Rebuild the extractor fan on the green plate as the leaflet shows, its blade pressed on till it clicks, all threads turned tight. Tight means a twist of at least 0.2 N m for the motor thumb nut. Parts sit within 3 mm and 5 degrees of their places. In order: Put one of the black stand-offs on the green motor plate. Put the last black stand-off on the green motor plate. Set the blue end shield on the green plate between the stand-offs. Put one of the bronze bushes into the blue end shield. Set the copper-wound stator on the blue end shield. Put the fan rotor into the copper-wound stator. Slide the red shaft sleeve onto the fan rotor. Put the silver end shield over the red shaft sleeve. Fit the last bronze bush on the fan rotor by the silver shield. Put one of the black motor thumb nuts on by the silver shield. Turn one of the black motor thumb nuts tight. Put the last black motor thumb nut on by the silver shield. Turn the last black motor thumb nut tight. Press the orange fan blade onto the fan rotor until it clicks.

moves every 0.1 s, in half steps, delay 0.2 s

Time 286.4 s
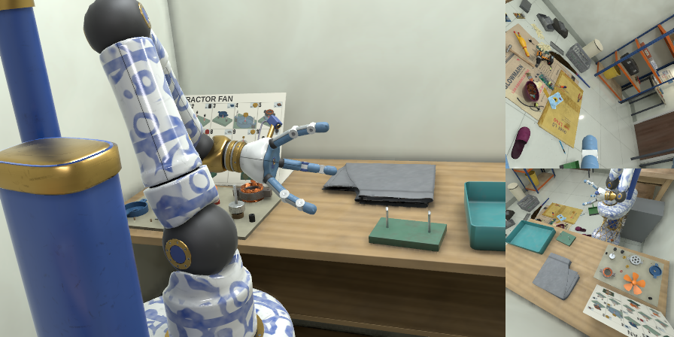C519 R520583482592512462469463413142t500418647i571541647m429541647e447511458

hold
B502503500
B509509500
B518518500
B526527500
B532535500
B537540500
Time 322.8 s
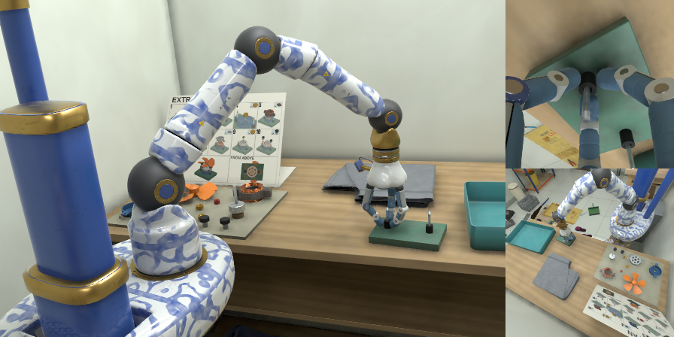C519 R564641546500600500600500505019t500482646i515508645m485508646e498533530

R478436510506486508500t500486500i513508500m488507500
R465448518513480513500t500483500i515509500m485509500
R455464524517476515500t500482500i516510500m484509500
R447474527520474515500t500483500i516509500m484509500
R446480529523474515500
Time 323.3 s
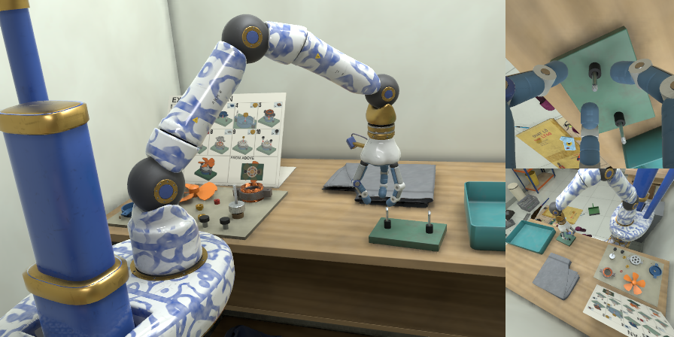C519 R559626548495600505599505515047t500467647i527516646m473516647e492526526

R446484529523474515500m493504500
R447486530524476514500
R447490530526476513500t500499500
R446490529526476513500
R444490530526476513500
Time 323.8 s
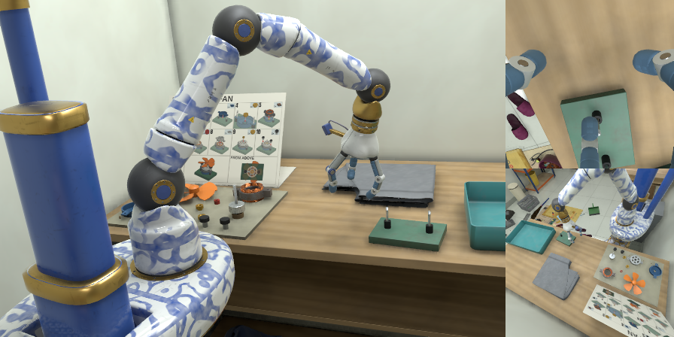C519 R544620557479595522591511540082t500451647i543524646m457525647e488522520

R441492529526476510500
R441494529528476509500
R440494531529476507500
R440496531528476506500
R437496530528478503500
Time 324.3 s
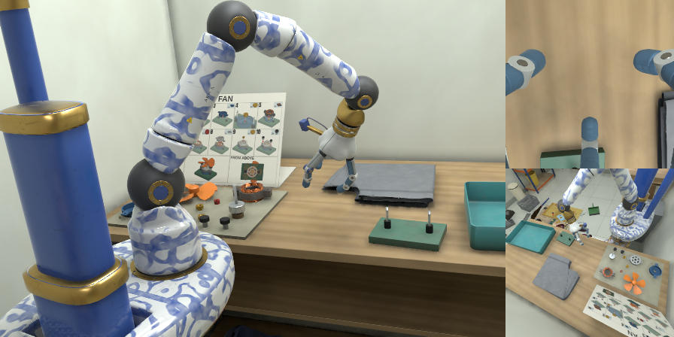C519 R527617565464585538578506562083t500450647i543525646m457525647e487519516

R434496533530478502500
R431496533528476500500
R431496533527476499500
R428498532527478496500
R422498535528476493500
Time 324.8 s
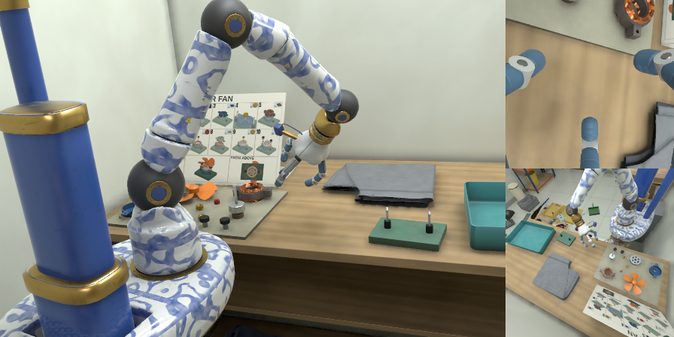C519 R509616574452572550562487578083t500450647i543525646m457525647e484517513

R421498536527476489500
R421500536524478485500
R417500534523478484500
R417500534520476481500
R417502534516476479500
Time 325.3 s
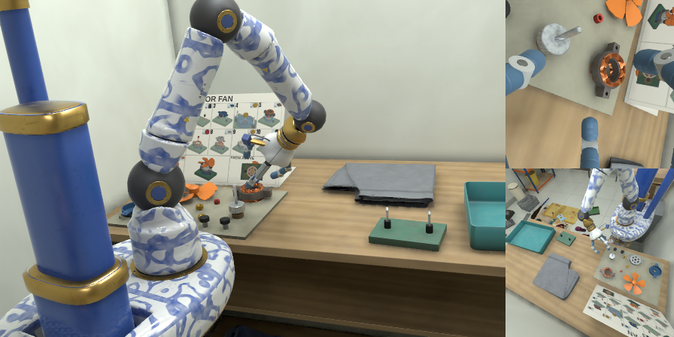C519 R488615584447564556542462583083t500450647i543525646m457525647e479514513

R418502533514476476500
R419502530511478476500
R420504529508478475500
R423504529506476472500
R426504526504478471500
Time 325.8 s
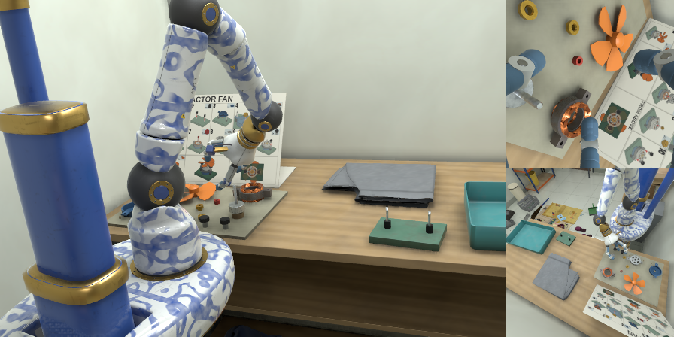C519 R464616593449567554513444582083t500450647i543525646m457525647e469511515

R428504525503478472500
R431504526499478473500
R432506524496478473500
R434506523496478473500
R435506522493478472500
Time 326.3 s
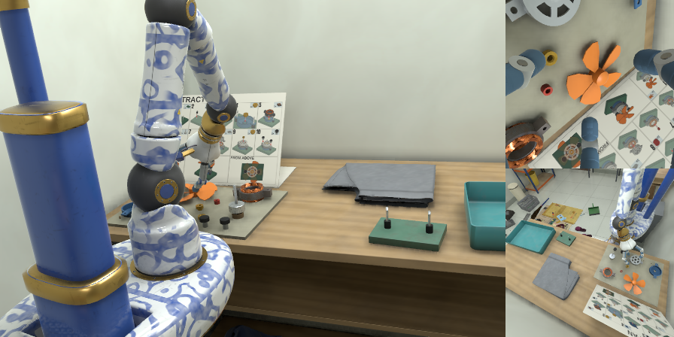C519 R443618600457578545479443579083t500450647i543525646m457525647e458508518

R438508522493476472500
R436508523493476475500
R437510520490478475500
R438512519490476475500
R438514519488476476500
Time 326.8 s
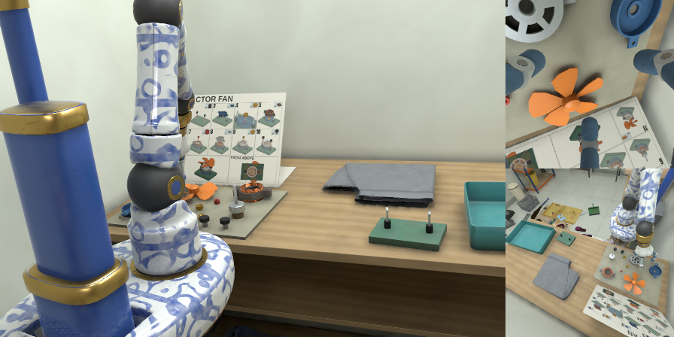C519 R425620605470590531448457574083t500450647i543525646m457525647e451509525

R440516518487476477500
R440520518487476477500
R441524517487476477500
R443532515485474479500
R449536513485474481500
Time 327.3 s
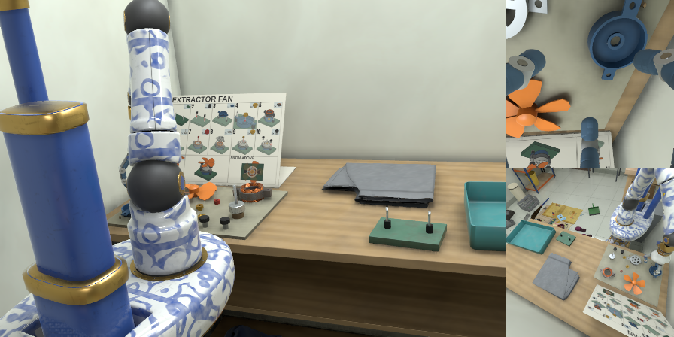C519 R408625610486598514425480563083t500450647i543525646m457525647e441514540

R464536509487478487500
R481532505492484493500
R491520502497492497500
R497506500
R502500499500500500500
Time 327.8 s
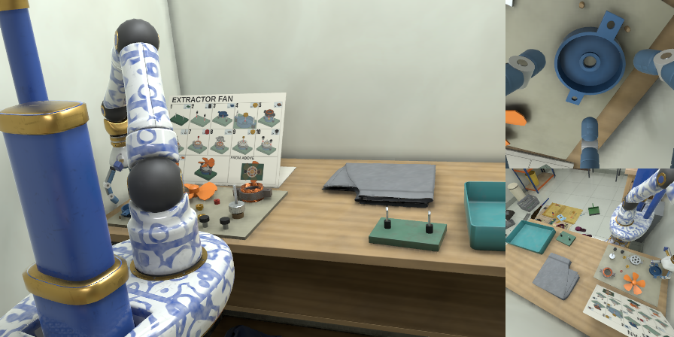C519 R397635612500600500411500546083t500450647i543525646m457525647e432525555

hold
R500502500
R502514499
R504528499t500503500i497499500m502499500
R504534499t500508500i495498500m507496500
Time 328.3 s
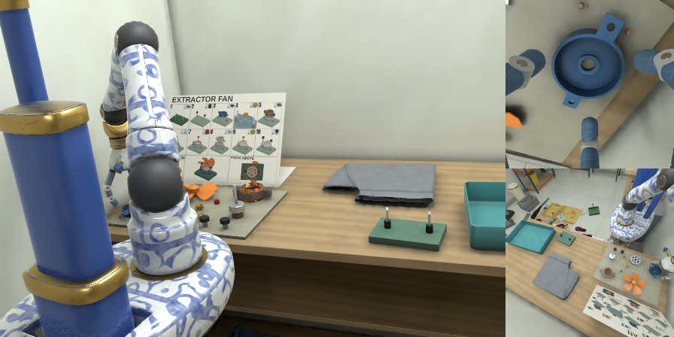C519 R396636612500600500411500545083t500450647i543525646m457525647e432526555

R502530499t500505500m509495500
R500516500t500505500i496497500m504497500
Rt500501500i496497500m499500500
Rt500504499m504497499
Rt500511498i488493498m514492497
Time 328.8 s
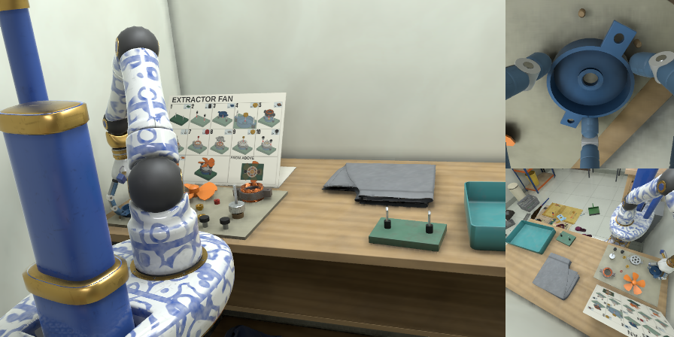C519 R397643612501600500411501545073t500455647i539523646m462522647e431528558

R500500500t500517496i481489495m522488494
Rt500518496i479488494m523487493
R502496499m522487493
R505480496500502500500
R514464491500506500500
R538454480500512500500
R562452468500520500500
